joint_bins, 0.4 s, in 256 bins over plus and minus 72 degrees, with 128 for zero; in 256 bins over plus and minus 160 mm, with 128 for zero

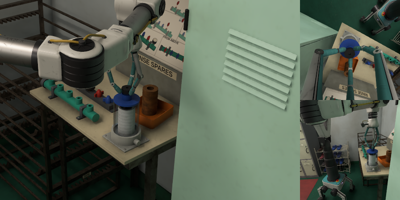R joints 88 41 -82 87 -93 96 120, 567 -158 192, 0 1 -100, -27 96 1, 31, tips 0 -22 198, 19 7 199, -19 13 199. Torso joints 362. Base. Camera 63 -1421 951, 36 78 -50, 92 -40 5

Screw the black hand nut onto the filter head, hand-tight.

129 128 128 128 128 129 128 50 128 126 128 131 129 128 125 131 128 128 128 128 128
